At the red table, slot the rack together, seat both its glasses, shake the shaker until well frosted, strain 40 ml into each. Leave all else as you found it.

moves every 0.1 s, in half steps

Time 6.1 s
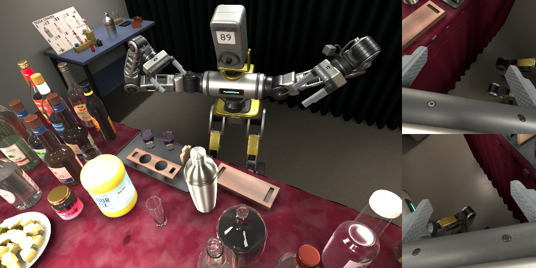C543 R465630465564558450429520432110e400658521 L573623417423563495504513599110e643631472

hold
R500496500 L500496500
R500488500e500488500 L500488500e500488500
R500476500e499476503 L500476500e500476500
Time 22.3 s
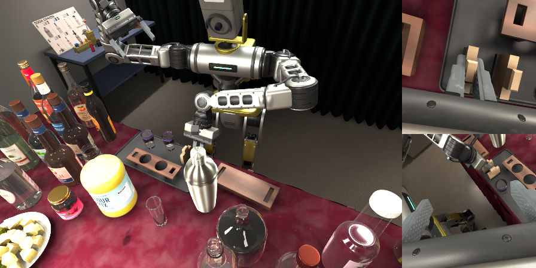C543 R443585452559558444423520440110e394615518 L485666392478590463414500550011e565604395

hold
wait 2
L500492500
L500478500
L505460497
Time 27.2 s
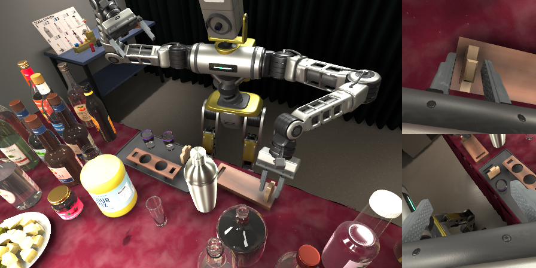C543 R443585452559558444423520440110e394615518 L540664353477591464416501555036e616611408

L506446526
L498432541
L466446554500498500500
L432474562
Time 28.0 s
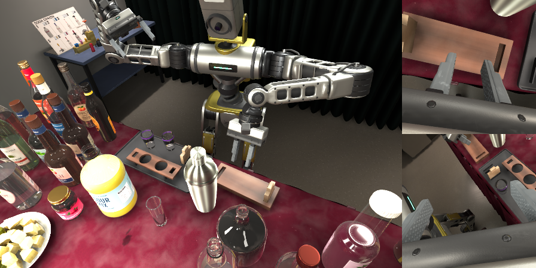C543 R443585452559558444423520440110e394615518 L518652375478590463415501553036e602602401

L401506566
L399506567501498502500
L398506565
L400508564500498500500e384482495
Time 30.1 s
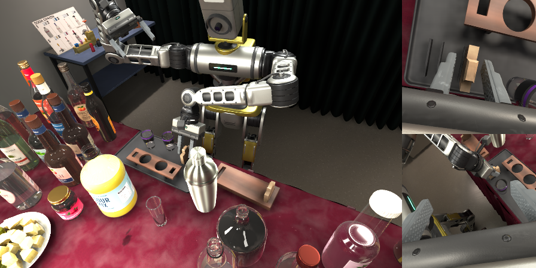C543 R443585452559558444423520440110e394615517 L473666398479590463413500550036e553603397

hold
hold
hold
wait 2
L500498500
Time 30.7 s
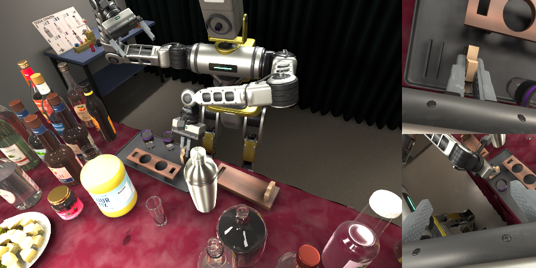C543 R443585452559558444423520440110e394615517 L473666398479590463413500550011e553603397

L500484500
L504466498
L516448488
L534444474500502500500
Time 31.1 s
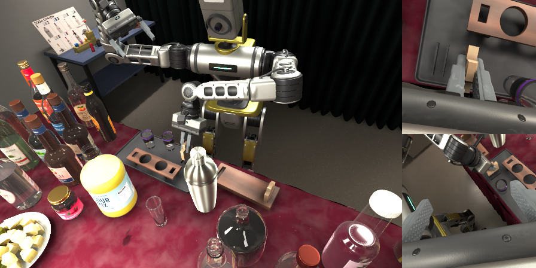C543 R443585452559558444423520440110e394615517 L475658397479590463413500550011e555600397

L563462456502504499500
R500500500 L586486440502506499500e604498489
L598498432500506500500e611506495
L596500433500506500500e608510503
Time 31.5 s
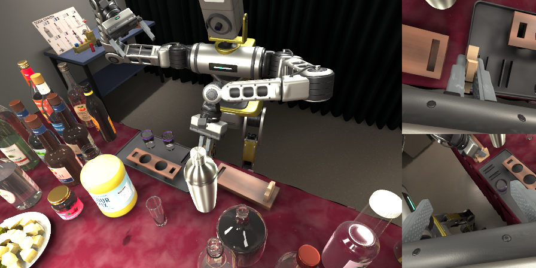C543 R443585452559558444423520440110e394615518 L494655384477591464416500554011e575599396

L576510447e582518504
L551520464500502500500
L526530481
L510530493
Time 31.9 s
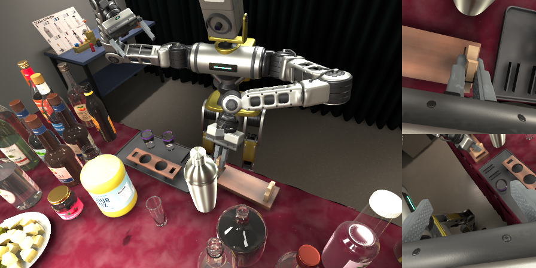C543 R443585452559558444423520440110e394614518 L503660377476591465417500555011e588603396

L502518499
L500506500
hold
L500500500
hold
L500506500
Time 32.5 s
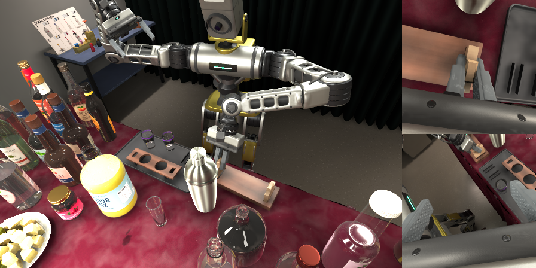C543 R443585452559558444423520440110e394614518 L504661377477591465416500555011e588604396

L500512500
L500516500
L498518501
L500522500501500497500
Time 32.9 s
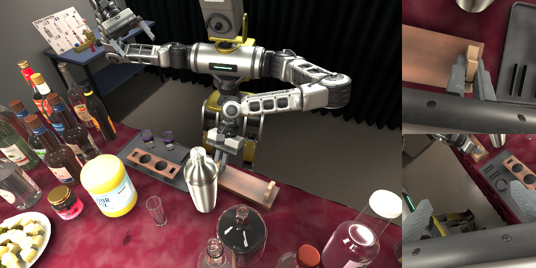C543 R443585453559558444423520440110e394614518 L503664377477590464416500555011e588605396

L501530502503500496500
L501538502507500496500
L503544501509500496500
L503548501
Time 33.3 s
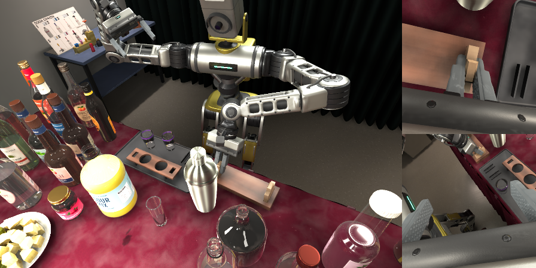C543 R443585453559558443423520440110e394614518 L503666377477591465416500555011e587607395

L504556503510500493500
L504558503
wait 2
L503544501508500494500
L501530502505500496500
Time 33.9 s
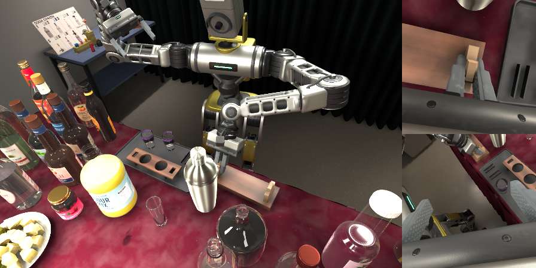C543 R443585453559558443423520440110e394615518 L503666377477591465416500555011e587607395

L500516500504500498500e500500500
L500504500500500500525e496492502
L500502500
L499500498
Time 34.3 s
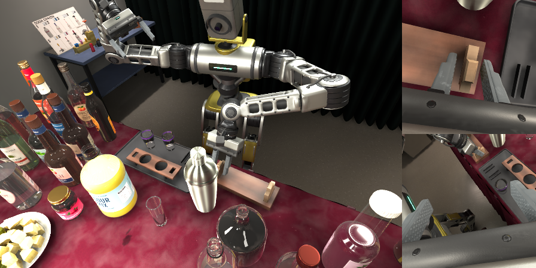C543 R442585452559558444423520440110e394615518 L503666377477590464416500555036e588606396

hold
L501496502
L504484507
L506466513
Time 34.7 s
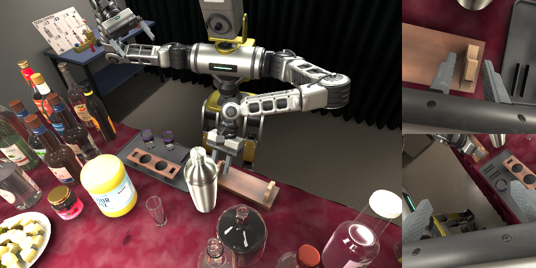C543 R443585452559558444423520440110e394615518 L504664377477591465416500555036e588605396

L507444523500504500500
L502432530500512500540
L471450527500528500540
L439480521500542500526
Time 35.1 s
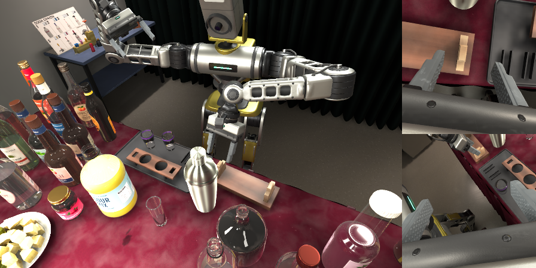C543 R443585453559558444423520440110e394615518 L502652383473590467422500563076e589600397

L420500515500550500500
L415506513500554500500
L417510512500556500500e444514490
L418510514500556500500e440516491
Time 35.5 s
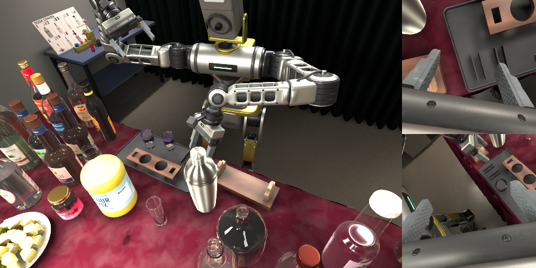C543 R443585452559558444423520440110e394615518 L485653386463591480452500588077e577603395

L420510515500556500500e439520494
L420510515500556500500
L422508514501558502500
L422508514501558502500
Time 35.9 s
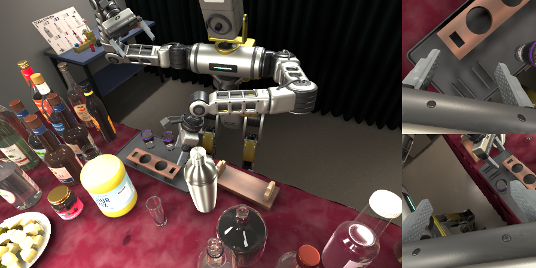C543 R443585452559558444423520440110e394615517 L468655389458591497492500600077e563608394

L422510514498556501500
L420510515498556501500
L422508514498554501500
L429508510498548501500
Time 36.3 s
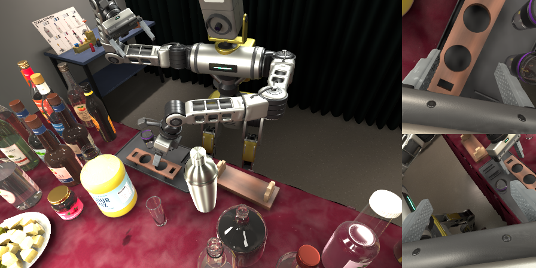C543 R443585452559558444423520440110e394615517 L451657392461591514533500595077e543613398

L448506508500536500500
L467504505500522500500
L485502501499510503500
L495500498
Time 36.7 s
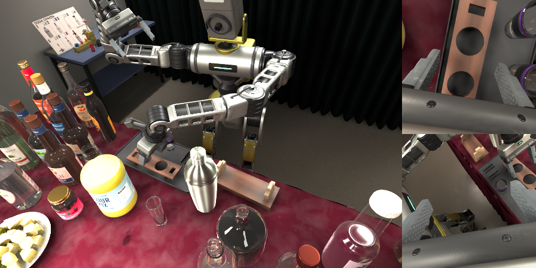C543 R443585452559558444423520440110e394615518 L443658394464591521550500587077e531615405

hold
hold
L500514500
L500528500499500498500
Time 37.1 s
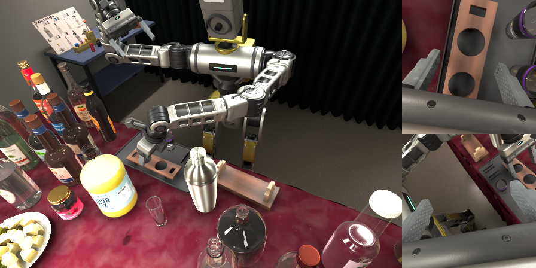C543 R443585452559558444423520440110e394615518 L443659393463591521550500587077e531616404

L500544500
L499550498
L501546497
L502532499
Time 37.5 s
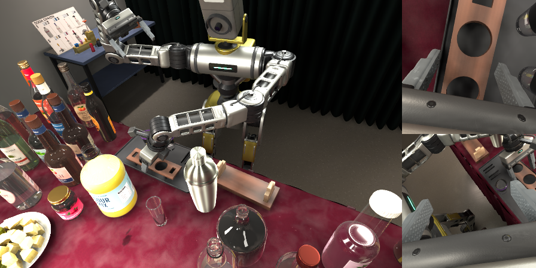C543 R443585452559558444423520440110e394615518 L443668393464591521550500587077e531621404

L500516500
hold
hold
L500502500500500500460
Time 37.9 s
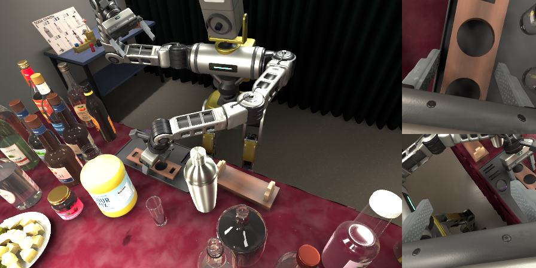C543 R443585452559558444423520440110e394615518 L443670393464591521550500587077e531622404

L500502500500500500460
L500502500502500499460
L500502500502500499490
L500502500500500500490
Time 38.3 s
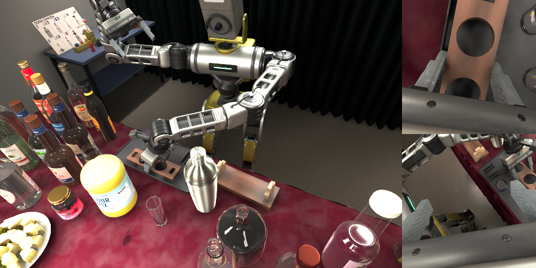C543 R443585452559558444423520440110e394615518 L443670393464591521550500587058e531622404

L500502500500500500490
L500498500
L500486500
L500468500
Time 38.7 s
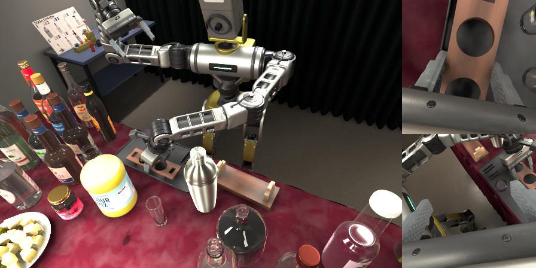C543 R443585452559558444423520440110e394615518 L443669393464591521550500587058e531621404

L503442501
L510426502
L534424501
L563432501500502500500
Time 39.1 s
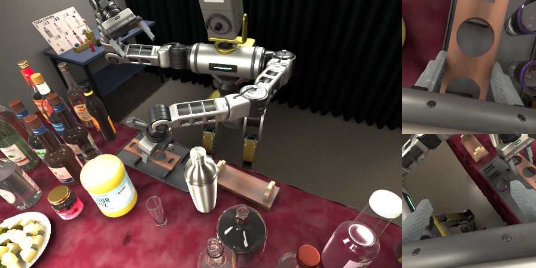C543 R442585452559558444423520440110e394615518 L446656393464591521550500587058e535614403

L589444499
L605454500502502499500
L611462495502502499500
L613470489502504499500
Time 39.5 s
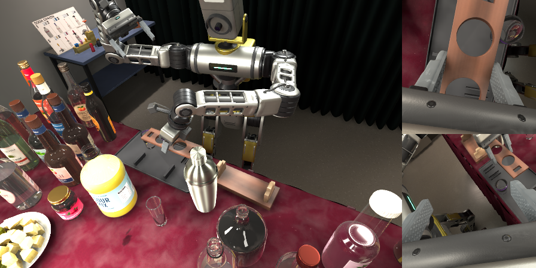C543 R443585452559558444423520440110e394615518 L467645393464591521551501586058e556610395

L613480480
L613488471e602498495
L612496465500504500500
L609502460
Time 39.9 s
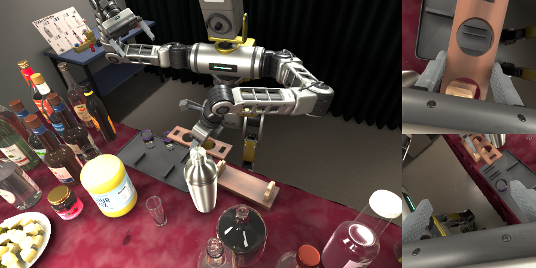C543 R443585452559558444423520440110e394614518 L490642387464591522553501585058e578610393

L603514452
L598522445502502499500
L590534438
L579540434499502498500
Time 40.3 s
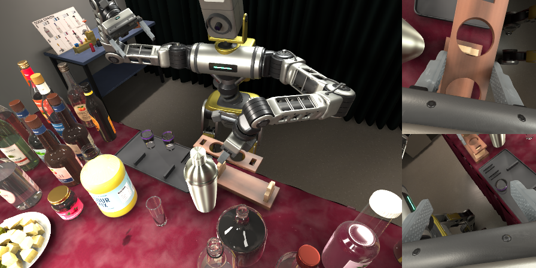C543 R443585452559558444423520440110e394614518 L512646376464590523554500584058e593614396

L560544446499502498500
L542540464
L522536481
L507528492
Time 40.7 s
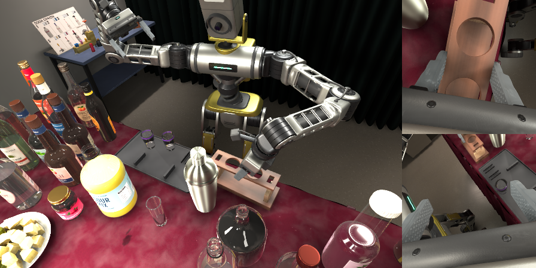C543 R443585452559558444423520440110e394614518 L521655367465591523555500584058e598619397

L501516497
L500506500
hold
hold
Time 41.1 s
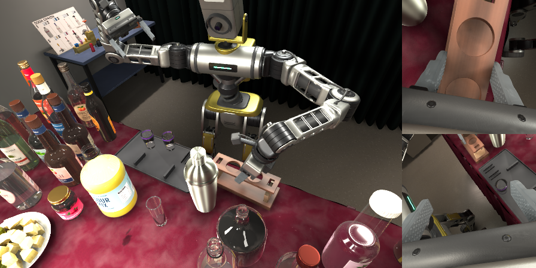C543 R443585452559558444423520440110e394614518 L522657367465591523555500584058e598619397

L500506500
L501512502500502500500
L501516502
L500518500
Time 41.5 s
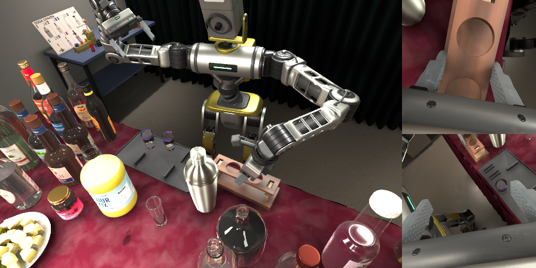C543 R443585452559558444423520440110e394614518 L522659367465591523555500583058e598620397

L500522500
L500530500499500498500
L502534499498500496500
L502538499496500493500e500502500
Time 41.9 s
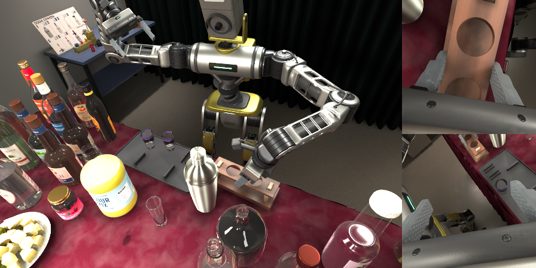C543 R443585453559558444423520440110e394614518 L522663367465591522556501583058e598622397

L502540499496500491500
L502548499496500491500
L502550499
hold
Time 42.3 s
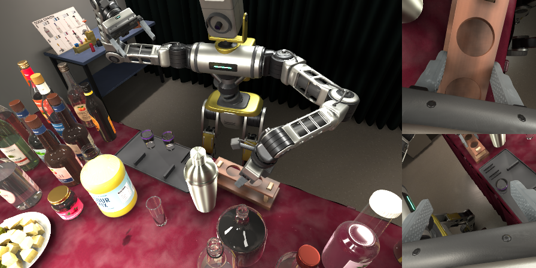C543 R443585453559558443423520440110e394614518 L522663367466591522556501583058e598621397

hold
L502538499
L502526499498500496500
L500512500499500498500
L500502500500500500515
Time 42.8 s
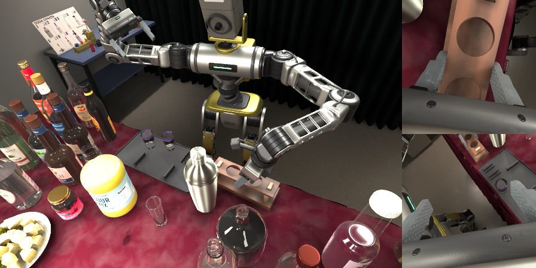C543 R443585453559558444423520440110e394615518 L522663367466591522556501583058e598621397

L500500500
L498498501
hold
L500496500
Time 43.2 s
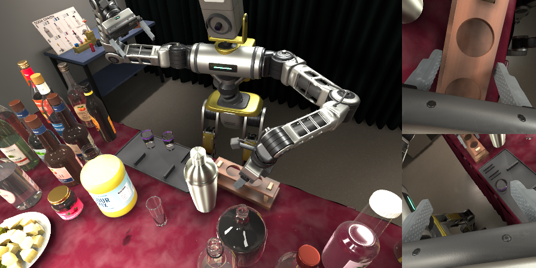C543 R443585452559558444423520440110e394615518 L522662367466591522556501583073e598621397

L500484500
L498468501
L484452512500494500500
L466444526500486500492
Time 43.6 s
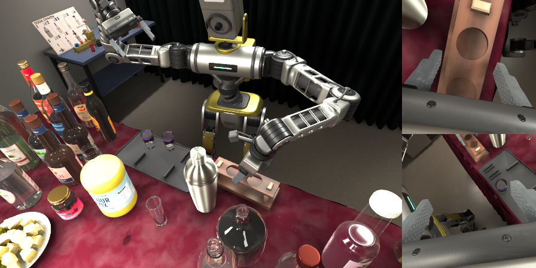C543 R443585452559558444423520440110e394614518 L519655369465591521553501585070e598618397

L442460546501474502500
L422482563501464502500
L412496570501458502500
L408498572501456502500e464480491
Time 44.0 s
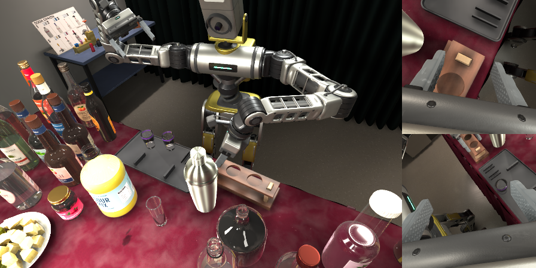C543 R443585452559558444423520440110e394614518 L503651382460591511529501596065e594615396

L411498573501456502500e448472490
L411496573501456502500e439472490
L410498571501456502500e427472491
L410498571502456504500e411466497
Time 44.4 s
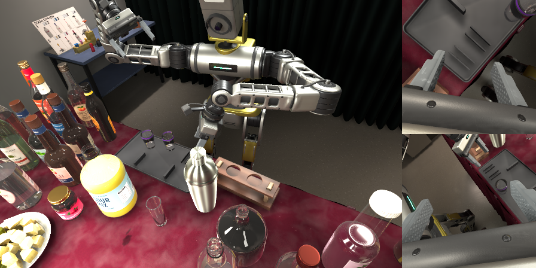C543 R443585452559558444423520440110e394615518 L483650397458591498497502600065e581609394

L411498573501456502500
L414496571501456502500
L421498566501460502500
L432498556502466504500
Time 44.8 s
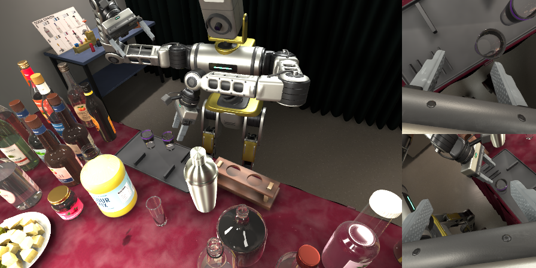C543 R443585452559558444423520440110e394615518 L466650412459590485468501595065e559602396

L450498540501476502500
L469498524501484502500
L486500512
hold
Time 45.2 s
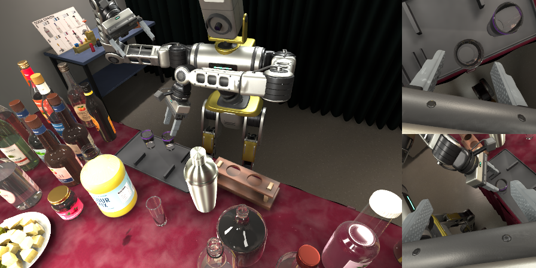C543 R443585452559558444423520440110e394615518 L460649417460590482459500591065e549599399

hold
hold
L497512499
L492524497
L486536494
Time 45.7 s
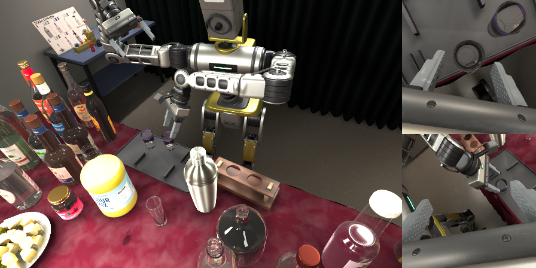C543 R443585452559558444423520440110e394615518 L459653416460590482459500591065e548601399

L483540493
L485536492
L488526495
L495514498
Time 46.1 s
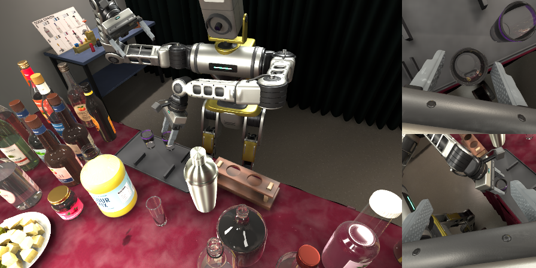C543 R443585452559558444423520440110e394615518 L456659415460590482459500591065e545605399

L500504500500500500479
L500500500
hold
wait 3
L500496500
